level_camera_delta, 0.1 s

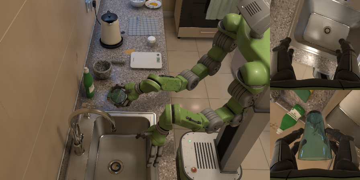R -98 1052 909, -76 63 17, 27 54 -80, 57, tips 19 -37 146, 18 36 146, -18 35 146, -18 -36 146. L 52 1040 586, -39 91 -12, -30 0 95, 126, tips 18 74 147, 18 -74 147, -18 -74 147, -18 74 147. Camera 2112, 0 74 68, 100 0 0

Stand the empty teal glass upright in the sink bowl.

R499528463482503497485t500525494i500464489m500465489r500536489 L500500500
